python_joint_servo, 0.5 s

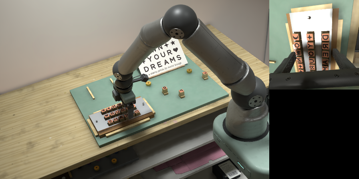R joints 11 31 -35 117 16 28 -56, 383 -337 80, 0 -23 -97, -3 97 -23, 92. Torso joints 513. Base. Camera 726 836 1107, -25 -75 -61, -91 40 -12
arm.servo_j([0.194, 0.542, -0.610, 2.050, 0.272, 0.490, -0.970])
arm.gripper.move(0.092)
torso.move(0.513)
base.move(0.000, 0.000, 0.000)

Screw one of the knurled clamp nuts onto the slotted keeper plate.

arm.servo_j([0.520, 0.420, -0.492, 2.143, 0.212, 0.495, -1.413])
arm.gripper.move(0.036)
